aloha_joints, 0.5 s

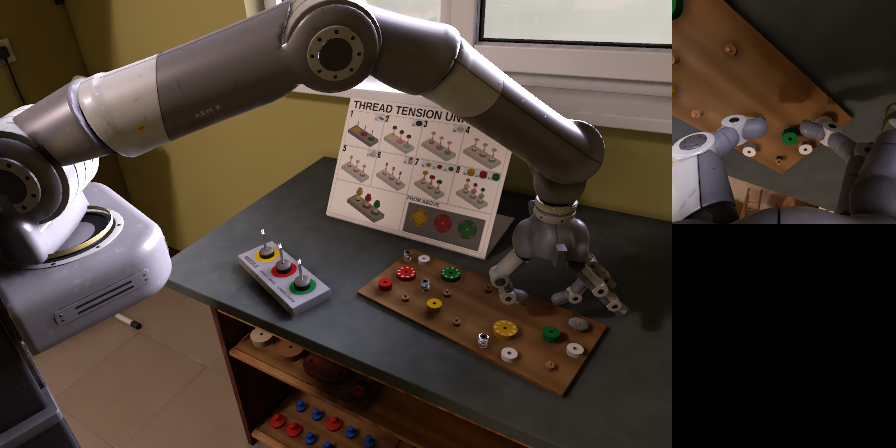R joints 40 67 14 62 -33 62 8, 648 -379 811, -1 1 -100, 66 -75 -1, 39, tips 0 -32 157, 30 125 157, 0 30 160, -30 123 159. Torso joints 800. Camera -31 -678 1406, 54 66 -51, 74 -67 -9
[0.702, 1.176, 0.247, 1.086, -0.574, 1.079, 0.132, 0.25, 0.000, -0.032, 0.157, 0.030, 0.125, 0.157, 0.000, 0.030, 0.160, -0.030, 0.123, 0.159, 0.800]

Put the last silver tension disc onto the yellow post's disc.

[0.681, 1.410, 0.200, 0.624, -0.590, 1.325, 0.034, 0.26, 0.000, -0.032, 0.158, 0.030, 0.126, 0.156, 0.000, 0.029, 0.160, -0.030, 0.125, 0.156, 0.800]
